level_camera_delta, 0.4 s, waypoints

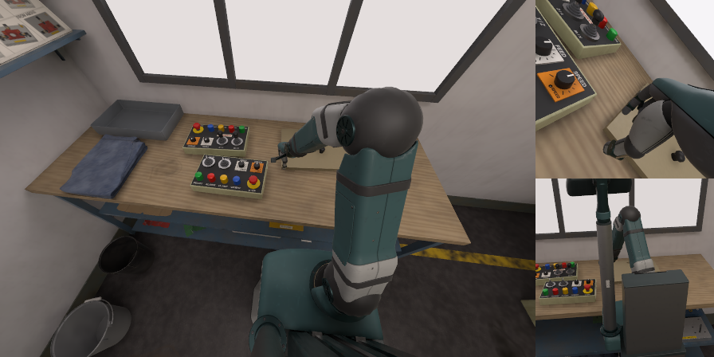R 68 638 539, -1 100 0, -19 0 98, 35, tips 15 12 125, 15 81 126, 6 44 74. Base. Camera 747, 0 82 57, 100 0 0

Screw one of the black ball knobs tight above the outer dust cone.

R631501580500527499501t500500500i500500500m500500500 B500500500
